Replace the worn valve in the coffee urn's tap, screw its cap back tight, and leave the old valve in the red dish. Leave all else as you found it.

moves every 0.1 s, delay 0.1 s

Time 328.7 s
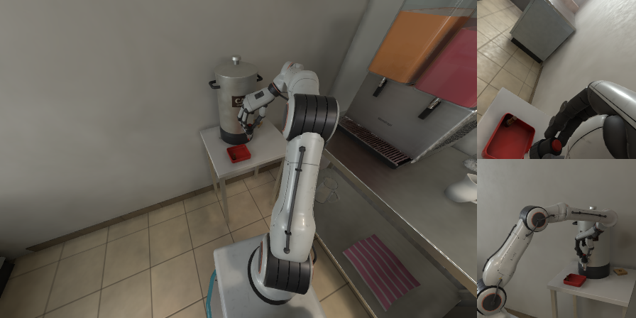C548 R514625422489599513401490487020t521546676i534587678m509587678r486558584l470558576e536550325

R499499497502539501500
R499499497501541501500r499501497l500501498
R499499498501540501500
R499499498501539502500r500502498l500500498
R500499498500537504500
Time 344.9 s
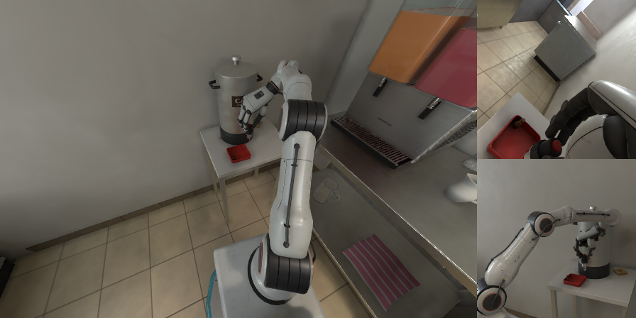C548 R514625422484598510411490456025t522543677i534589678m509589679r486557594l469555585e536557333

Rt500504499i500499500m500497499
Rt501512497i499497498m500494497r500500497l501500497
Rt501515496i499495498m500493497r500500496l501501496
R501500499500503500500r500500496
R500499498500508500500m499493497r500500496l501501496
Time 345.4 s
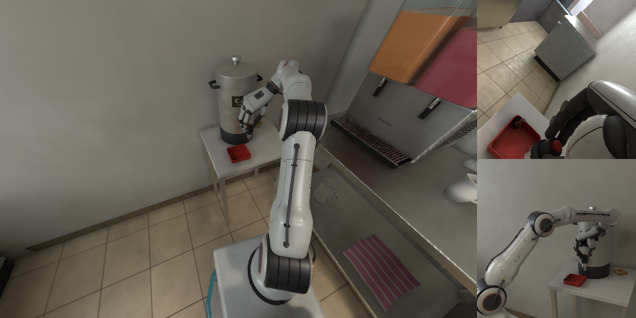C548 R514626422484598510410490457022t521545676i534587678m509588678r486557591l470556582e536557333

R500499498500518500500t502514496i499494498m499492497r500500496
R499499498500527500500t502516496i499493498m499491497r500501496l501501497
R499499497501534500500t502517495i498492497m500490496r500501496l500501497
R499499497501538500500r500501496l500501497
R498499497501539501500r500501496l500501497
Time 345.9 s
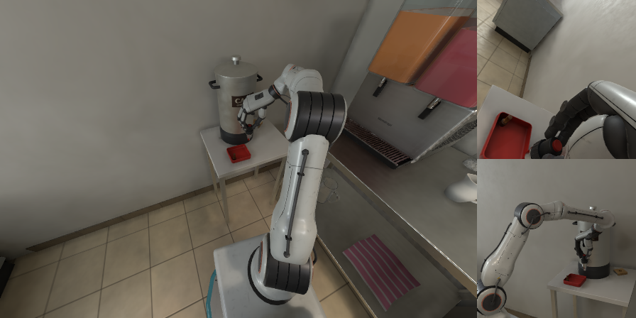C548 R514626422492599515401491509021t521545676i534587678m509588678r486558585l470558576e535543315

R498499497502540501500r500501496l500501497
R499499497501540501500
R499499498501539502500i499492498r500502497l500501498
R500499498500537504500
R500499498500534506500
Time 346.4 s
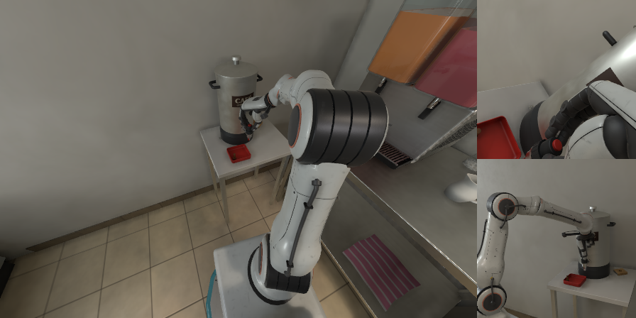C548 R514626422500599516433488573021t521546676i534588678m509588678r486560580l469559572e529534293

R501499499500531507500
R501499499499527507500
R500499499499523506500
R500499499499520504500
R500499499498518503500t503515496i498490497r499501499
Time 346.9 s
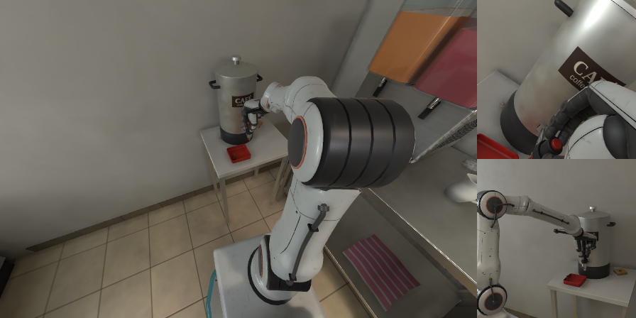C548 R514626422496599514474486595021t521546676i534588678m509588678r486560580l469559572e527532286

R500500499498516503500
R500500499497516502500
R499500499497516502500
R499500499497516501500
R499500499497518501500
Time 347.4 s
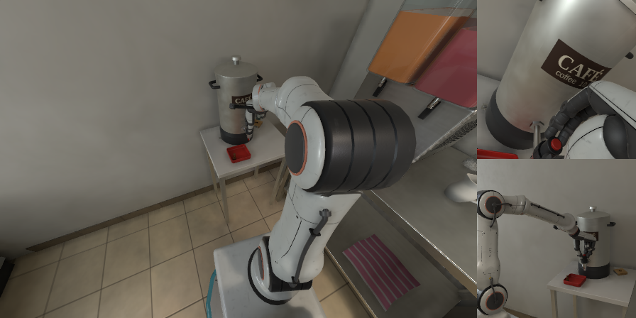C548 R514626422495599510505490599021t522546676i534588678m509588678r486561579l469559572e526532284

R499500499497519501500
R499500499496522501500
R499501499496527501500
R499501499497533501500
R499501499497540502500
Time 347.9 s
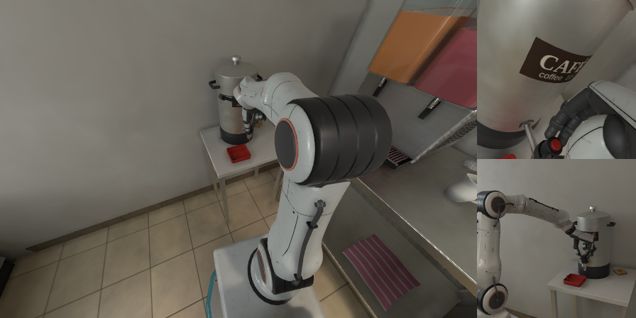C548 R514626422496600507547496588021t522545676i534587678m509587677r486561579l469559572e524532288

R499501499499544504500t502517495m500492498
R499501498501544505500
R499501497502538506500
R500501498502527505500
R500501498501515503500
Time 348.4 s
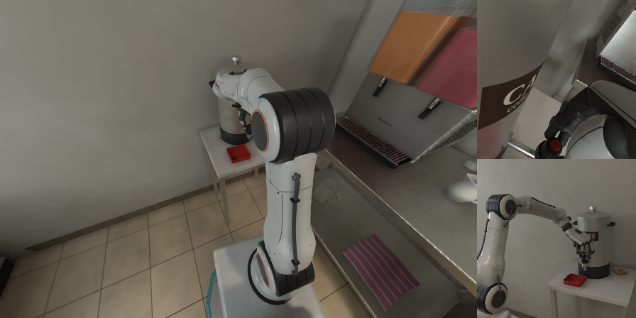C548 R514626422495599513595501532021t522545676i534587678m509587677r486561579l469559572e517537301

hold
hold
Rt502514496i498493498m500495499
R499501498499499501500t501505499i499497499m500498500
R499501498500498501500t500499500i500501500m500501500
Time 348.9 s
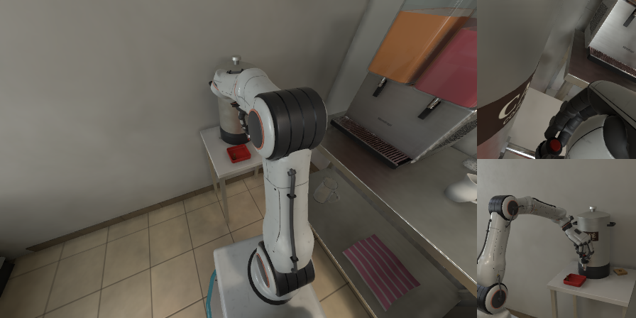C548 R514626422495599514597502525021t522545677i534587678m509587677r486561579l469559572e516538304

R500501498500498501500i500501500m500501500
R500500499499495500500t500498500i500501500m500502500
R499500500497488498500t500498500i500502500m500502500
R499499500497475496500t500495500i500505500m500505500r500499501l500499501
R500499500497463495500t500496500i500505499m500505500r500498506l501498505
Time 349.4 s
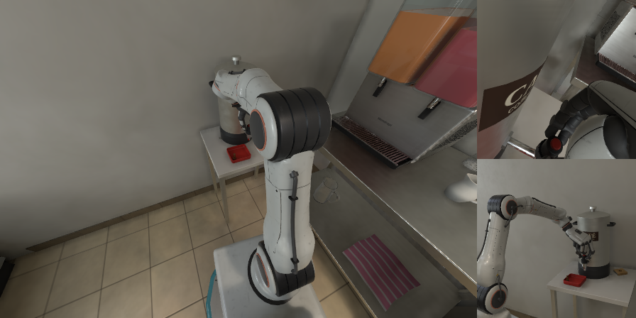C548 R513626422496599509589500545029t522541677i534591678m509591677r486561579l469559572e518536300

R501498498498456495500m500505501r500498505l500498504
R502498498501455496500i500501500m500501501r500498509l501498508
R502498498503460498500r500500506l500499505
R501498498504468500500r500500505l500500504
R502497498505473500500r500500503l501500502
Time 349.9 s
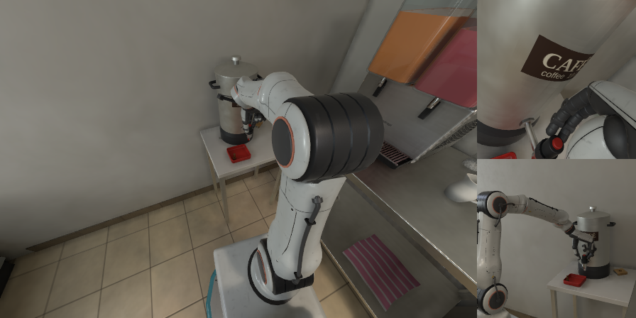C548 R513627422497600505533496594035t522538677i534594678m509594678r486558590l469557581e524532288

R502497498505478500500r500500503l501500502
R502498499504481500500l501500502
R502499499504483500500r500499502l501500502
R502499499504484500500l501499501
R502499499503485499500r500499501l501499501
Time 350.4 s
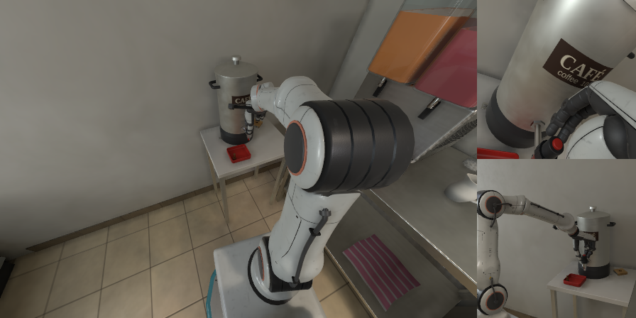C548 R513626422496599511500489599034t522538677i534594678m509594678r486558593l470556584e526532284

R502499499503484498500
R501499499503483498500
R501499499503482497500
R500499499502479495500
R500499499502476494500
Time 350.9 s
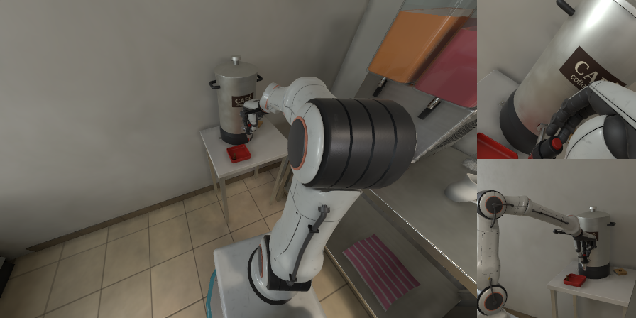C548 R514626422499599515462486591034t522538677i534594678m509594678r486557594l470556584e527532286

R500499500502473494500
R501499500502470494500
R501499499501466495500
R501499499501462496500
R502499500500461498500
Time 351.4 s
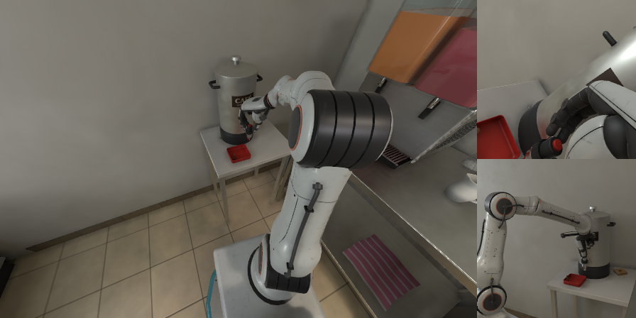C548 R514626422500598519415490552034t522538677i534594678m509594678r486557594l470556584e531535298

R503500501499460500500
R503500501498461500500
R502500501498462500500
R502500500498463500500
R502501500498467500500
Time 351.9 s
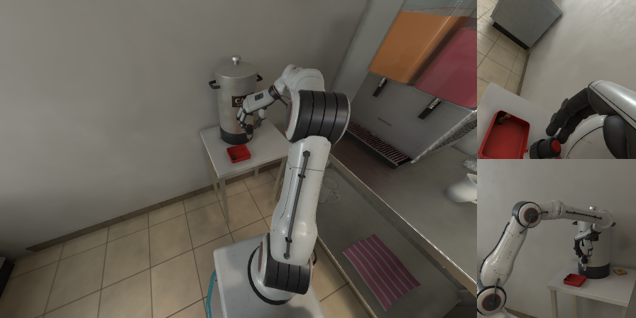C548 R514626422488598516402491482034t522538677i534594678m509594678r486557594l470556584e536548323

R501501500498475500500
R500500500497484500500
R500500499498492499500
hold
hold
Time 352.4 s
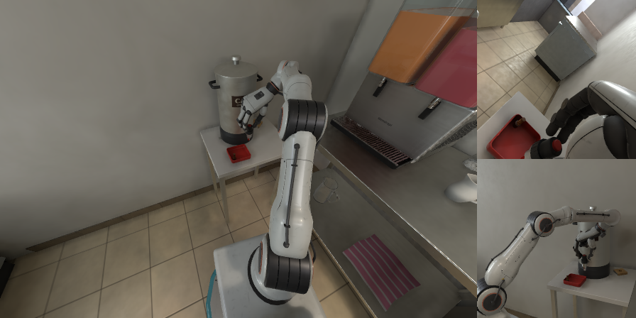C548 R514626422484598511411490455034t522538677i534594678m509594678r486557594l470556584e536557333

R501499499499501500500
Rt500502500i499498500m500498500
R500499499t500505500i499495500m500495500
Rm500495500
Rt500505500i500495500m500494500
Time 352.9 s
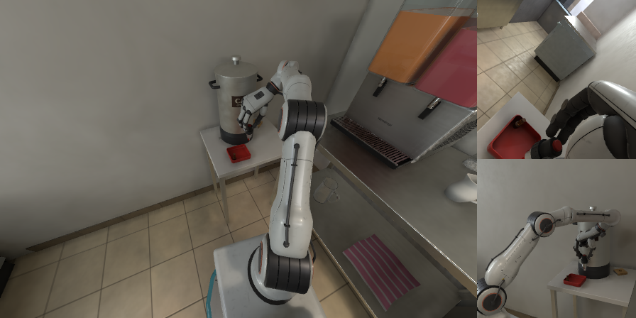C548 R514626422484598510411490456028t522541677i533591678m509591678r486557594l470556584e536557333

Rt500504500i500495500m500494500
Rt499500500i500495500m500499500
Rt500502499i500499499m500498498
Rt500509497i500497498m500495497r500500498l500500498
Rt501514496i499495498m500493497r500500496l501500496
Rr500500496
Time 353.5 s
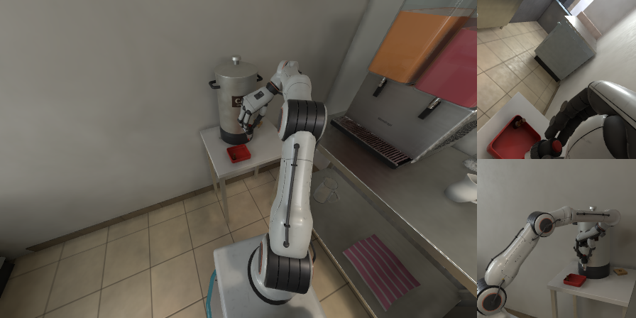C548 R514626422484598510411490456022t522544676i534587678m509588678r486557593l470556583e536557333

Rr500500496l501501496
R500498498500503500500r500500496l501501496
R500498498500508500500r500501496
R500499498500518500500t502513497i499494499m499492498r500501496l500501497
R500499498500528500500t502515496i499494498m499492497r500501496l500501497
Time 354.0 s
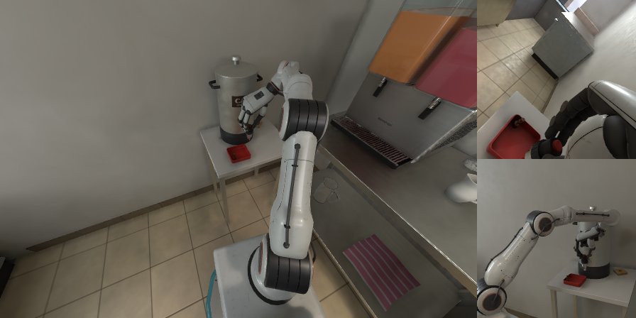C548 R514626422485598511407490465021t521545676i534587678m509588678r486557586l470557577e536553328

R499498497501534500500t502516496i499492498m499491497r500501496l500501497
R499499497501538500500i499492497r499501496l500501497
R499499497501540501500m500491496r499501497
R499499497502540500500r499502498l500501498
R498499497502540501500
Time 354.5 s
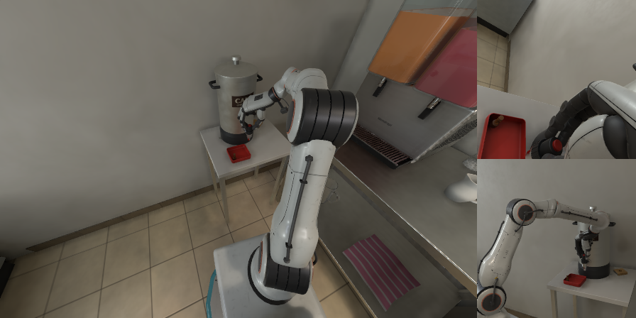C548 R514626422495599516405490531020t521546676i534587678m509588678r486558581l469558573e532538305

R499499497501540503500
R500499498500537505500t502516495r500502499
R500499498500534506500
R501499498499531507500
R501499498499527507500
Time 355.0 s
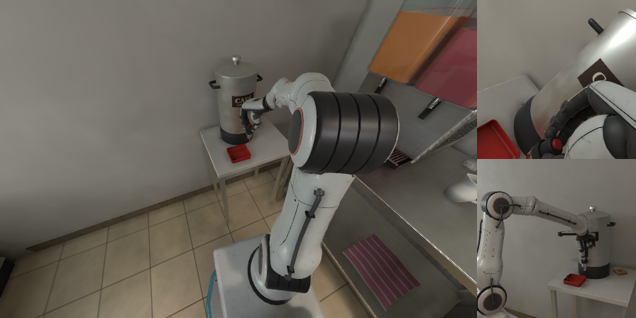C548 R514626422499599515443487581020t522546676i534587678m509588678r486561579l469559572e529533290

R500499499499523505500
R500499499499520504500
R500499499498518504500
R500499499498517503500
R499499499498515502500
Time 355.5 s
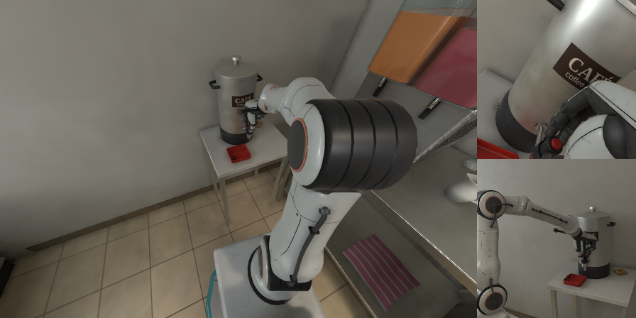C548 R514626422495599512488487598020t522547676i534588678m509588678r486561579l469559572e527532284

R499499499497515502500
R499499499497516501500
R499500499497518500500
R499500499496519500500
R499500499496523501500
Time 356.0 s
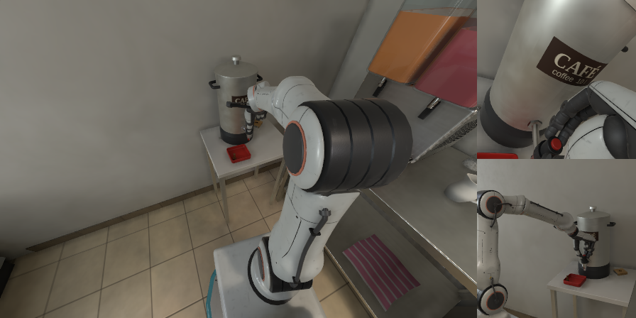C548 R514626422496599509515491598020t522547676i534588678m509588677r486561579l469559572e525532285

R499500499496527501500
R499500499497532501500
R499500499498539502500
R499500499499544504500
R499500498501545506500
